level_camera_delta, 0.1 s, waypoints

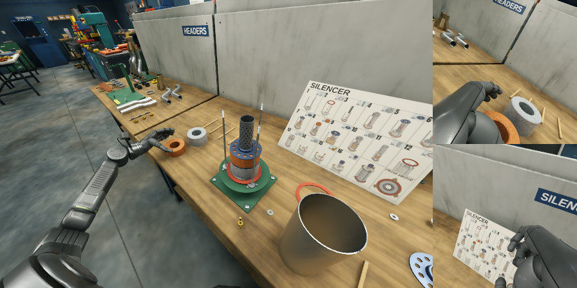R 424 73 256, -38 88 27, 61 2 79, 29, tips 16 17 107, 16 77 108, 6 44 74, -10 40 66, -22 39 60. L -241 433 541, 92 36 16, 12 14 -98, 96, tips 15 19 119, 21 -113 120, 4 -113 121, -13 -114 118, -28 -111 98. Base. Head 26 32. Camera 506, -5 66 75, 100 8 0

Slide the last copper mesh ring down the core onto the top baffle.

R562487484498512494499i500500500m500499500l500500499 L500500500500500500500t500500499m500500500l500500499 B500500500 E499500
